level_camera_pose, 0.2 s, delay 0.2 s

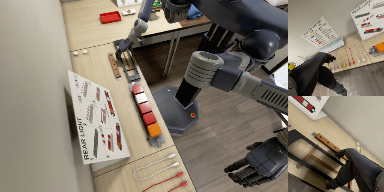R -98 760 746, 0 100 0, -93 0 -36, 92, tips 15 -7 124, 24 100 126, 7 101 126, -10 40 66, -21 40 59. L 332 493 49, 0 100 0, 79 0 61, 96, tips 15 12 123, 21 -106 124, 4 -106 125, -13 -107 122, -28 -104 102. Base. Camera 792, 4 87 49, 100 -4 0
R476690436500600500407500464092t500500500i500500500m500500500r500500500l500500500 L583623262500600500579500561096t500500500i500500500m500500500r500500500l500500500 B500500500

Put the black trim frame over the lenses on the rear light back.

R476692437500600500407500464088t500504500i500497500m500498500
